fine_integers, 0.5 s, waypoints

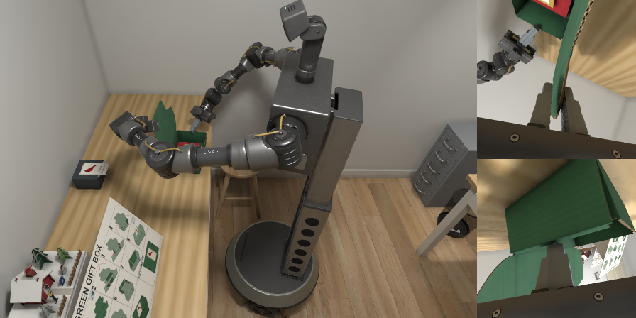R 549 -224 892, 30 80 -52, -94 35 0, 0. L 647 -24 1055, -2 -83 -55, 95 16 -27, 13. Base. Camera 69 969 1976, 13 -69 -71, -97 -24 5
54929,-22359,89212,-12586,18137,7017,0,64665,-2420,105484,14014,19167,-10488,1311,0,0,0

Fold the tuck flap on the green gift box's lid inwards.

54822,-22353,87961,-12589,18154,6991,8,64606,-2701,105302,13928,19205,-10453,0,1,0,5
